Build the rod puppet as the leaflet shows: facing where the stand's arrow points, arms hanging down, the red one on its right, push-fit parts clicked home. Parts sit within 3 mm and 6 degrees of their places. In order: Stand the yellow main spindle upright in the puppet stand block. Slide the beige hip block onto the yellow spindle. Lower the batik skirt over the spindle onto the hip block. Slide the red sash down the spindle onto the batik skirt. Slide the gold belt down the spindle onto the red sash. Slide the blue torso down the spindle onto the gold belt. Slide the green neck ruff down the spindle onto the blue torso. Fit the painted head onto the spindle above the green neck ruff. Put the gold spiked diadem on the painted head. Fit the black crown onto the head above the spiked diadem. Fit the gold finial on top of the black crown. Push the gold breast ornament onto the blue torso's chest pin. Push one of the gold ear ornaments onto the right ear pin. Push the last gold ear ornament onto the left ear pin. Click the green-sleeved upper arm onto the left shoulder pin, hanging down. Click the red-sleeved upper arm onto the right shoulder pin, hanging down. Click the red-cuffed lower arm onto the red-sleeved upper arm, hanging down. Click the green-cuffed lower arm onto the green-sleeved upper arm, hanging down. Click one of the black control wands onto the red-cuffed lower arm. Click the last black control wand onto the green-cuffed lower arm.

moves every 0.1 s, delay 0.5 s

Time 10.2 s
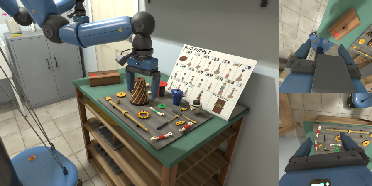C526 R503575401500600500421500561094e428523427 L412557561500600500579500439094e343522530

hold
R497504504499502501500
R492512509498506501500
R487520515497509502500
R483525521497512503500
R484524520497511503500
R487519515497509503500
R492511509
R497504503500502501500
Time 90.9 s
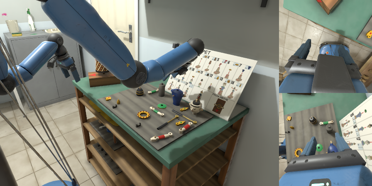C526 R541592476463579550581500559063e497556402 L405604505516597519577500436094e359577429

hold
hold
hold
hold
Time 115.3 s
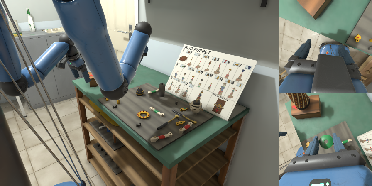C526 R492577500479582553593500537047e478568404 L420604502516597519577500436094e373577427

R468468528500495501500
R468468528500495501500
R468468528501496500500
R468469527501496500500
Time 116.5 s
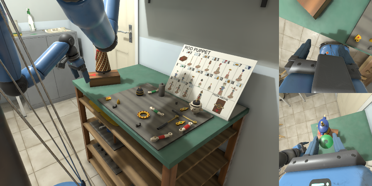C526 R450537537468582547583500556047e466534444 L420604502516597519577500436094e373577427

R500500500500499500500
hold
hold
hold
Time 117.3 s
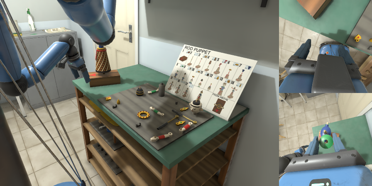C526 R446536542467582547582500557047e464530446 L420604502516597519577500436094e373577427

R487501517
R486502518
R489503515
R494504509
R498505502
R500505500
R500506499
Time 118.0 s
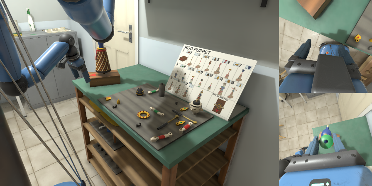C526 R444536546467582547582500557047e463527448 L420604502516597519577500436094e373577427

R500507499
R500508500
R500509500
R500509500
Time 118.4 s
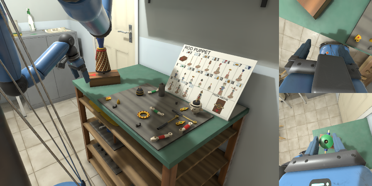C526 R440538550468582547582500557047e461524450 L420604502516597519577500436094e373577427

R500508500
R500508499
R500505499
R500502500
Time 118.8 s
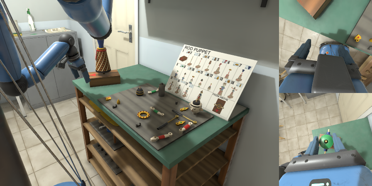C526 R441541550467582547582500557047e461525449 L420604502516597519577500436094e373577427

hold
hold
R500501500499500500514
hold
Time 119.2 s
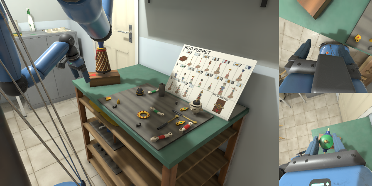C526 R441545550467582547582500557047e461527448 L420604502516597519577500436094e373577427

R500500500
hold
hold
hold
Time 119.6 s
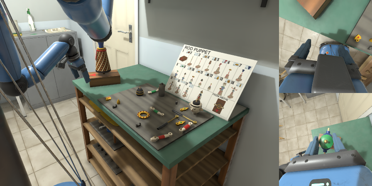C526 R441545550467582547582500557047e461527448 L420604502516597519577500436094e373577427

hold
hold
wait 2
R502488496
R506478492
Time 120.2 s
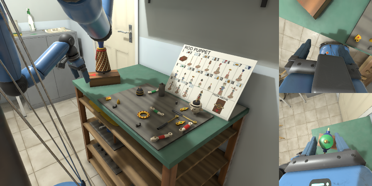C526 R441545550467582547582500557061e461527448 L420604502516597519577500436094e373577427

R517485483501500500500
R529498475
R537509471500500501500
R540515469501500501500
R540519468
R539519468500499501500
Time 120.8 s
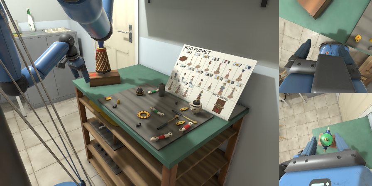C526 R442539548467582547582500557061e462526448 L420604502516597519577500436094e373577427

R540519467500499501500
R540519467
R540518468501499501500
R540518468
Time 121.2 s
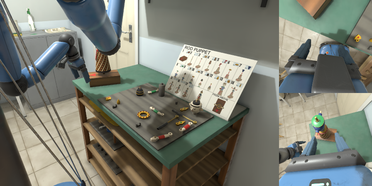C526 R456543536467581549583500557061e470539441 L420604502516597519577500436094e373577427

R540518468
R540518468500500500500
R540518468501500501500
R539518468501500501513
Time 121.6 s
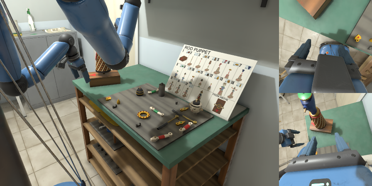C526 R476552520466580549582500557061e478550430 L420604502516597519577500436094e373577427

R539518468
R539518468500499500500
R540518468
R540518468501500501500
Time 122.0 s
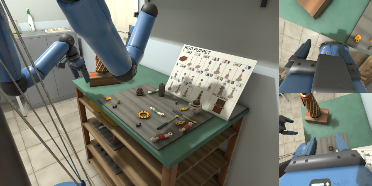C526 R494560506465579550582500558061e486558418 L420604502516597519577500436094e373577427

R539518468
R539518468
R539517468500499500500
R539517469501499501500
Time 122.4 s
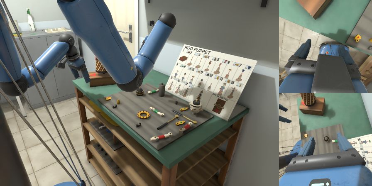C526 R511568491463578551581500558074e491563407 L420604502516597519577500436094e373577427

R539517469
R540518468
R540518468500500500500
R539517468501500500500
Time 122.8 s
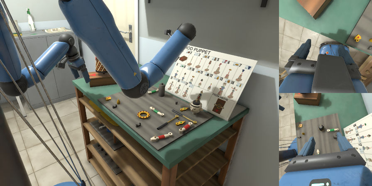C526 R529576477462577552581500559074e496565399 L420604502516597519577500436094e373577427

R539517468501500500500
R539518469
R534518473500500500500
R527519479
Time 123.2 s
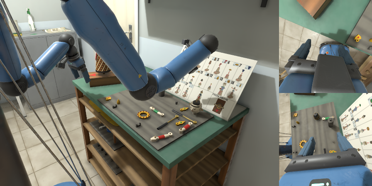C526 R544583464461576552581500559074e503564393 L420604502516597519577500436094e373577427

R517519488500500500500
R508518495
R503511498
hold
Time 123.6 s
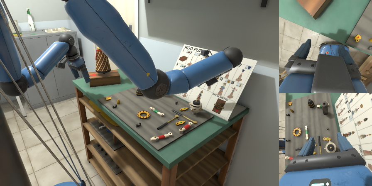C526 R564592448460575553580500560074e512560388 L420604502516597519577500436094e373577427

hold
hold
hold
hold
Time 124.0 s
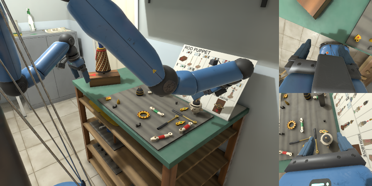C526 R570600444459574553580501560074e518556386 L420604502516597519577500436094e373577427

hold
R497509504
R495518507501499500500
R495519506
R496516505
R497514504
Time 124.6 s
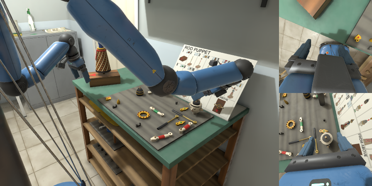C526 R570600443460574553580500560074e518556386 L420604502516597519577500436094e373577427

R497511503
hold
R499501500
R500500500500500499460
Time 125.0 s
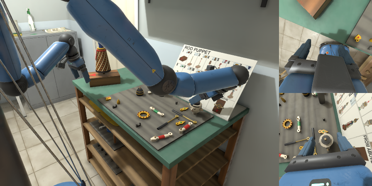C526 R569606446459574554580500561074e518556387 L420604502516597519577500436094e373577427

R500500500500500499460
R500500500500500500460
hold
R500499500500500500460
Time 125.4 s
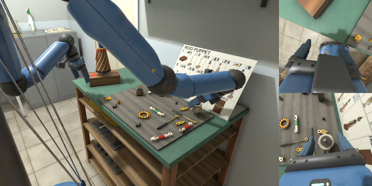C526 R567611447459574554580500560074e517556387 L420604502516597519577500436094e373577427

R500499500500500500460
R500500500500500500490
R500500500500500500490
R500499500500500500490
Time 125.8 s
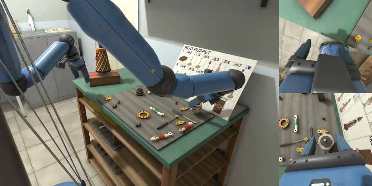C526 R567611447460574554580500560058e517556387 L420604502516597519577500436094e373577427

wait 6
R500491500
R499482500
R498476501
R496475503
R491476510500501500500
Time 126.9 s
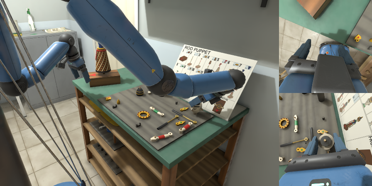C526 R567611447460574554580500560052e517556388 L420604502516597519577500436094e373577427

R486479515500502500500
R486484514
R489489511500501501500
R494494506
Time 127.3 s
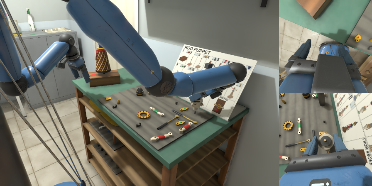C526 R567603448460574554580499560052e516557387 L420604502516597519577500436094e373577427

hold
hold
hold
hold
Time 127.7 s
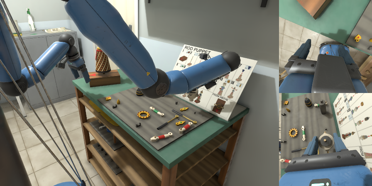C526 R562595453461575554581499559052e512559389 L420604502516597519577500436094e373577427

B496505500
B489513500
B482523500
B477530500
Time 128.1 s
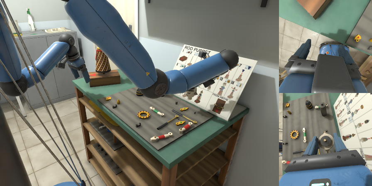C526 R561594454461574554581500558052e512560389 L420604502516597519577500436094e373577427

B472535500
R497498500 B470537500
B471537500
B474533500
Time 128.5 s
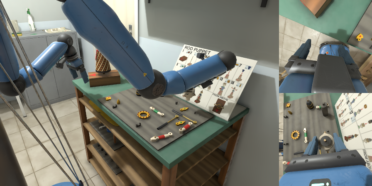C526 R559595454460574554581501558052e508560389 L418604502516597519577500436094e370577426

B477528500
B483521500
B490513500
hold
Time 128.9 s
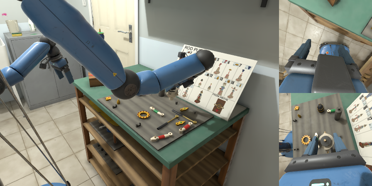C526 R536594453461574554581500558052e489560388 L395604500516597519577500436094e351577425

hold
hold
hold
hold
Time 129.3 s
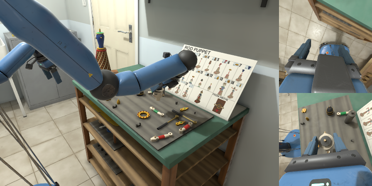C526 R522594451461574554581500558052e473560386 L381604499516597519577499436094e335577424

hold
hold
hold
hold
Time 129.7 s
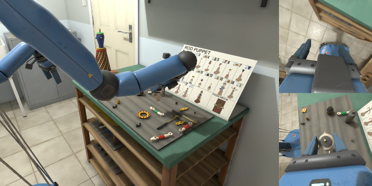C526 R522595452461574554581500558052e472560386 L381604499516597519577500436094e334577424

hold
R493493507500501500500
R485485515500502500500
R478478522500503500500
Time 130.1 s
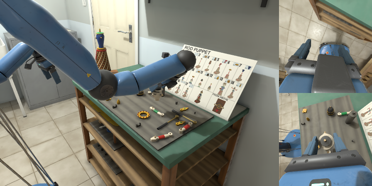C526 R521594451461574554581500558052e472560386 L380604499516597519577500436094e334577424

R473474527500503500500
R471472530500503500500
R471471530501504500500
R471471530501504500500
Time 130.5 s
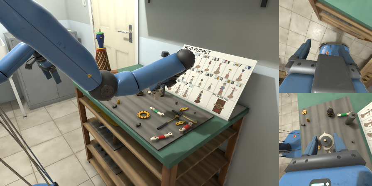C526 R519592454461574555582500557052e471560387 L380604499516597519577500436094e334577424

R471472530500504501500
R470471531500504501500
R470471531500504500500
R471471530501504500500
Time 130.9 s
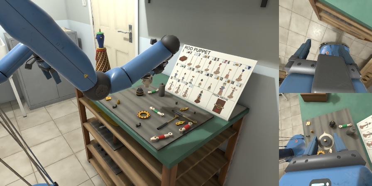C526 R507581466465575556585500553052e465562391 L380604499516597519577500436094e334577424

R471471530501503500500
R471471530500503500500
R471471530500504500500
R471471530500504500500
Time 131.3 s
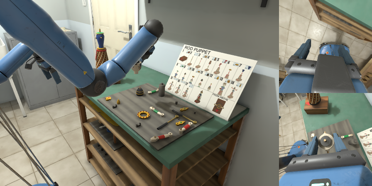C526 R494568480468575559588500547052e461562397 L380604499516597519577500436094e334577424

R471471531501504500500
R471471530501504500500
R471471530500504500500
R471471530500504500500
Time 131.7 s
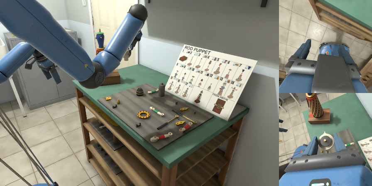C526 R482555493472575560591500542052e458559406 L380604499516597519577500436094e334577424

R471471530500504500500
R470471530500504500500
R471472529501504500500
R475476526501503500500
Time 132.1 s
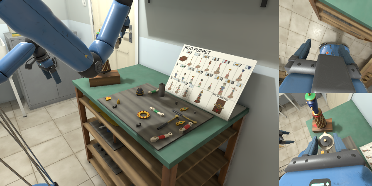C526 R469543507476574562593500537052e454553417 L380604499516597519577500436094e334577424

R480481523500502500500
R485487520500502500500
R490493517
R495498510
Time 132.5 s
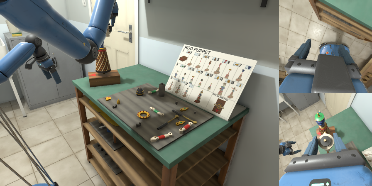C526 R456530521479575563595500531052e449544429 L380604499516597519577500436094e334577424

R498501503
hold
hold
hold
